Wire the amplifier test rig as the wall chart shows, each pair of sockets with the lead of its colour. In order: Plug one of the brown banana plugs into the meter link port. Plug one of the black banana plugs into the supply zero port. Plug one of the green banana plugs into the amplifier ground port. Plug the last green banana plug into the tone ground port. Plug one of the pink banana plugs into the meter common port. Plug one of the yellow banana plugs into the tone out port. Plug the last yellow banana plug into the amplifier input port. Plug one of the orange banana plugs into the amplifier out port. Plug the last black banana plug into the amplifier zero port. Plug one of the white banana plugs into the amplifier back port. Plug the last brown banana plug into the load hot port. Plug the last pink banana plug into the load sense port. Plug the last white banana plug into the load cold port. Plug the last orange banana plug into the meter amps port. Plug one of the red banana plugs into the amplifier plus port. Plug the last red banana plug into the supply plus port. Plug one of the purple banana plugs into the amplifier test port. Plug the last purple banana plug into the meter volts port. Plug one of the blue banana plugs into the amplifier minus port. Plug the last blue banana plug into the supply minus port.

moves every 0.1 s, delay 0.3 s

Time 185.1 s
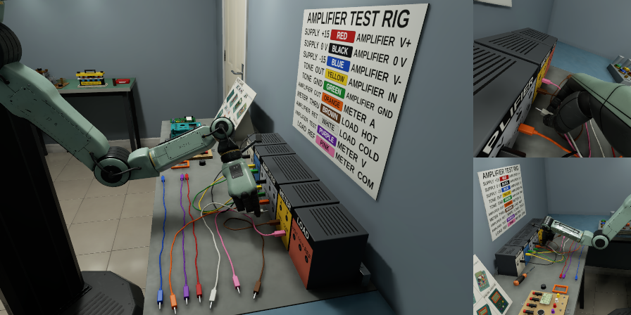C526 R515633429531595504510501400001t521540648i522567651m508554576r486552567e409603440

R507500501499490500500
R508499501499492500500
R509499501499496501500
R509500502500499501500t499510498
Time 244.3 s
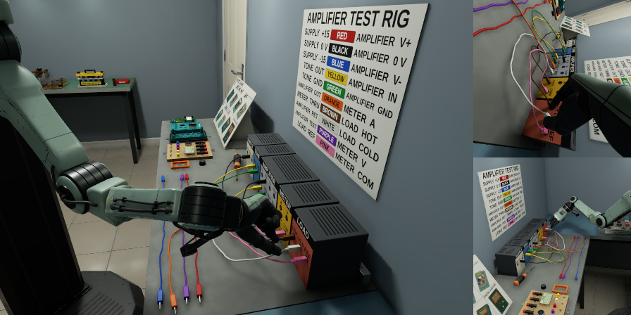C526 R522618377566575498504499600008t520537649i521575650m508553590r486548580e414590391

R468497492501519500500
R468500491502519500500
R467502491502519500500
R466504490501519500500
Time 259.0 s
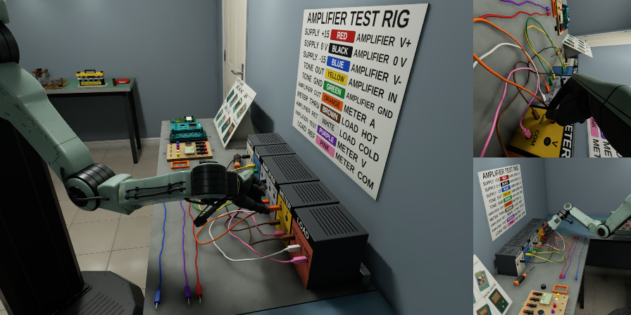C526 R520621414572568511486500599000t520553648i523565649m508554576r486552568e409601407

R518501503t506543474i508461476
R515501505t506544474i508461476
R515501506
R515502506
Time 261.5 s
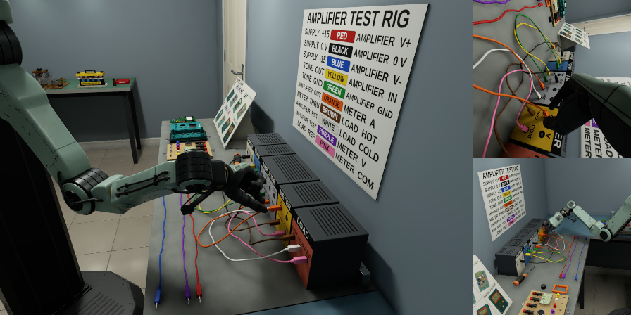C526 R516615412573568501499499600009t519537649i520577651m508552589r486548580e403605409

R480501478502518501500
R480503478502518501500
R480505477502519502500
R481507477502519501500
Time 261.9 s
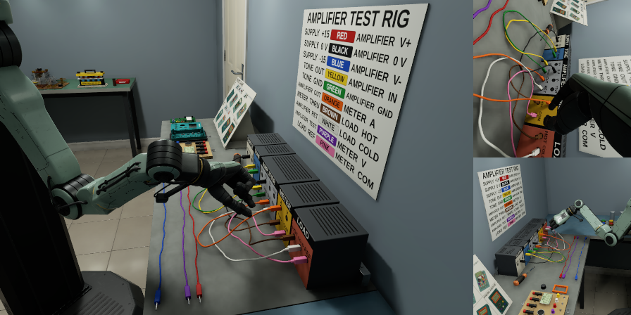C526 R506612402568571480532497595007t519538649i521575651m508552590r486548580e392611412

R481508477502519501500
R481508476502519501500
R481509476501519501500
R482511477502519501500
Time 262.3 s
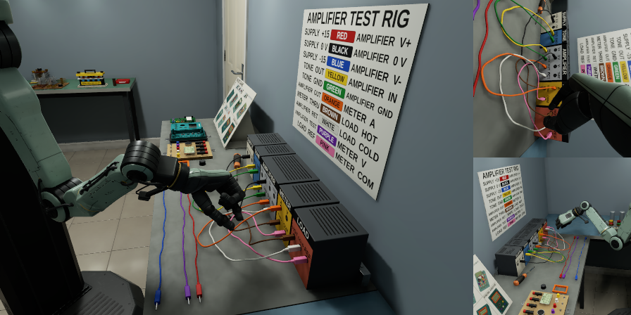C526 R498613392560573467554494584007t519538649i521575651m508552590r486548580e383615415

R483511478502519500500
R484512479502519500500
R485514480502519500500
R487517482502519500500
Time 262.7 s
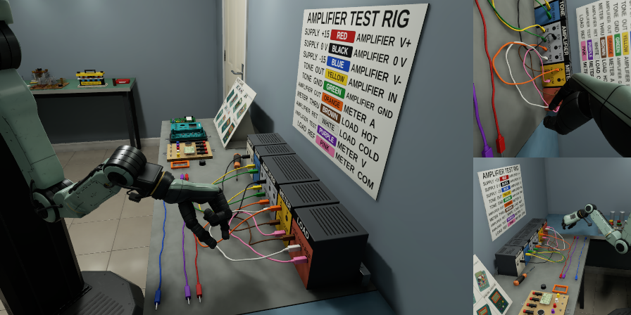C526 R488618380545575452578492562007t519538649i521575651m508552590r486548580e375618418

R489518485502518500500
R493517491501515500500
R497515496500511500500
R499510499500506500500
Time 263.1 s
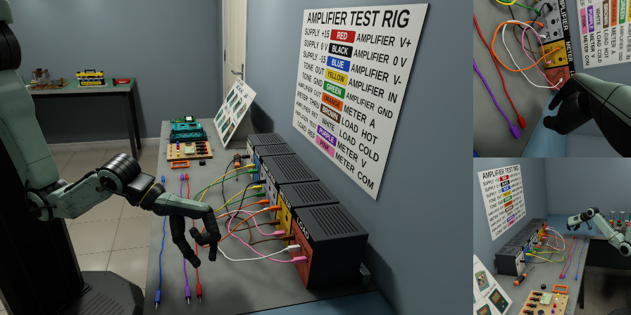C526 R481623371532577445591490540007t519538649i521575651m508552590r486548580e368619421

hold
hold
hold
hold
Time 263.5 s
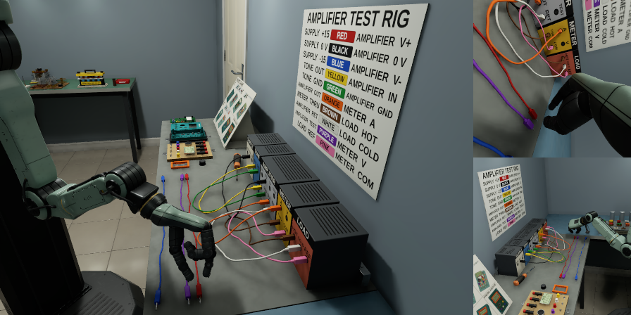C526 R478631367520578441597489520007t519538649i521575651m508552590r486548580e365620423

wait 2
R502510500500501500500t500501500i500499500
R503519500
R502520500500501500500
R501516501
R501514501
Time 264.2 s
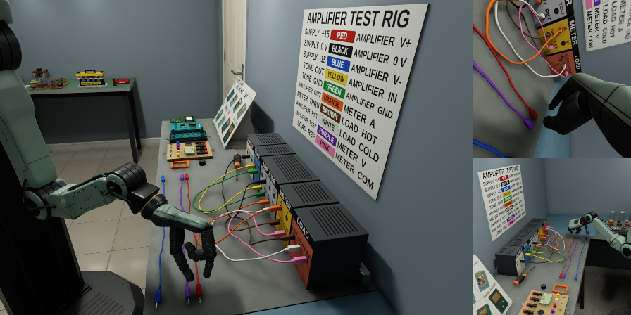C526 R479632367520578441598489519007t519538649i521575651m508552590r486548580e365620423

R500512500
R499509500t501499500
hold
Rt503499500
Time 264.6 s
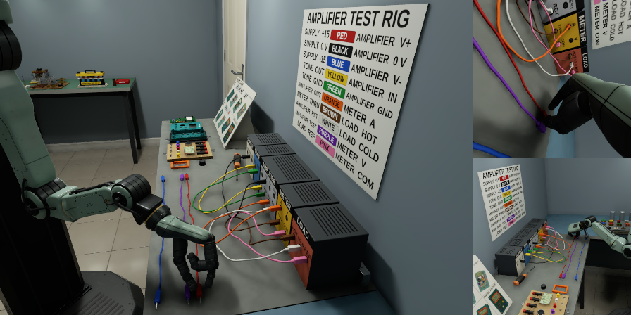C526 R479639368519578441598489518005t519539649i521574651m508552590r486548580e364620424

Rt503501501i501496500
Rt502504501i501493500
Ri501493500
Rt502506500i500493500
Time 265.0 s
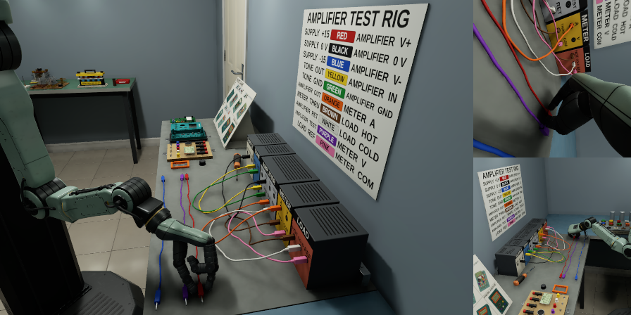C526 R479641368519578441598489518005t517539648i521574651m508552590r486548580e363620424

Rt503505499i501495499
Rt503512496i502488495m500500497r500500497
Rt504519493i503482492m500499496r500500496
Rt505522493i504480492
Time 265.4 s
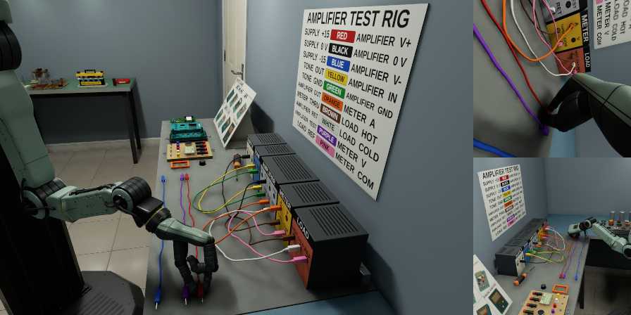C526 R479641368519578441598489518000t517541650i521569652m508552590r486548580e363620424

Rt505521493m500500496r500500496
Rm500500496
Rm500500496r500500497
Ri501480492m500500496r500501497
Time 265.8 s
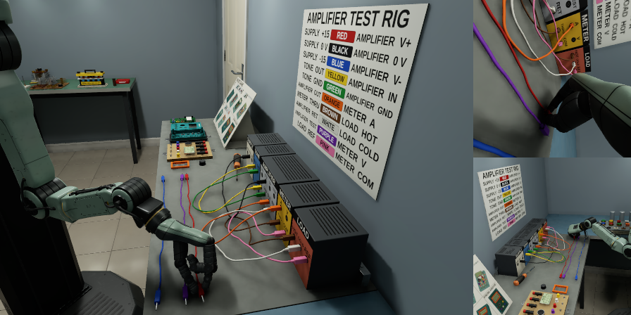C526 R479641367520578441598489518000t517543649i523567650m508551586r486548576e363620424

hold
Rt504515495i500485494m500500498r500500498
R500502500t502505499i501495499m500500501r500499501
Rt501500500i501500500m500500502r500499502
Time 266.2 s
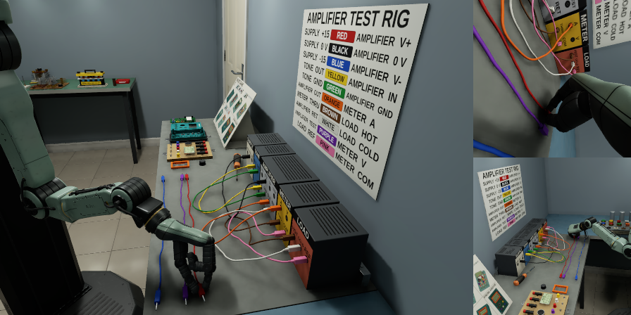C526 R479641367520578441598489518000t517543648i524567651m508552581r486549572e363620424

R501500499t501500500i502501500
Rt500500499
Ri501502500
R500500501t500498499i500504500
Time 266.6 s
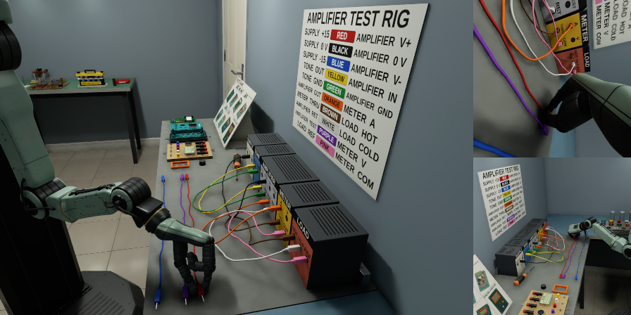C526 R479641367520578441598489518000t516541649i524567651m508552581r486548573e363620424

R500495501t501495500i499509500m500500503r500500502
R500489500t502495500i497509499m500500505r500500504
R500486499t502498501i497504500m500500506r500500505
R500489500t502501500i498500500r500500504
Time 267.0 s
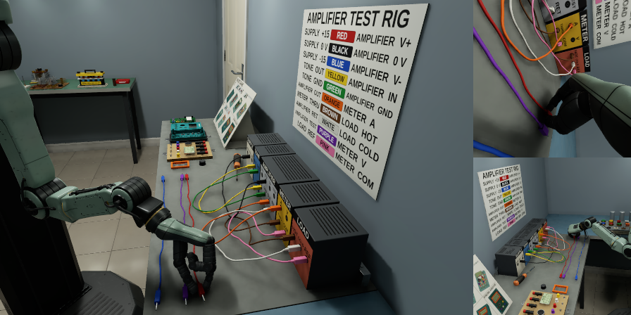C526 R479641367520578441598489518001t516540648i525569650m508552582r486548573e363620424

R500494500m500500503r500500503
Rm500501502
R500499500
hold
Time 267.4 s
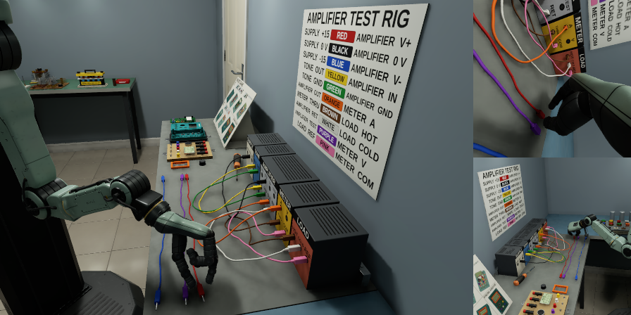C526 R479636368520578441598489518008t519537649i521576650m508552588r486548578e364620424

hold
R499497500500497500500
R499494499500494500500
R499491499500491500500
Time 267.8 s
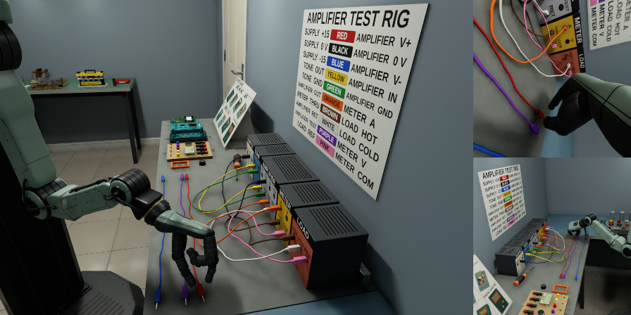C526 R479635368519578441598489518008t519537648i521575650m508553590r486548580e365620424

R499490500500490500500
R499492500500492500500
R499495500500495500500
hold
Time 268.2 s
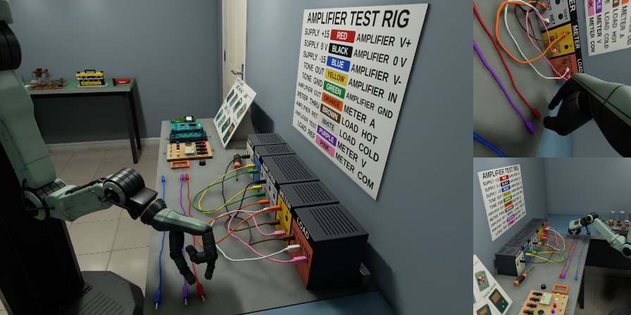C526 R479632367525578443595490528008t519537648i521575650m508553590r486548580e365620423

R500499500
hold
hold
hold
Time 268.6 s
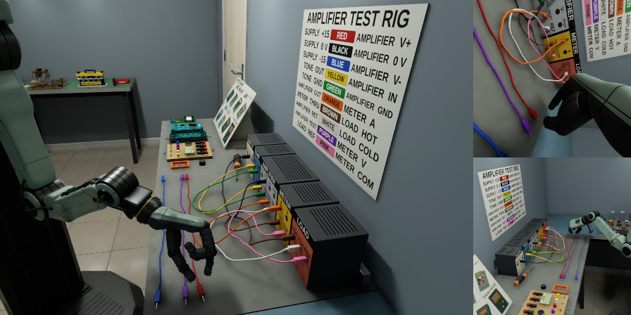C526 R479630368529578445593490534008t519537648i521575650m508553590r486548580e365620422

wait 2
R500510500
R500519500
R500520500500501500500
R500516500
R500515500
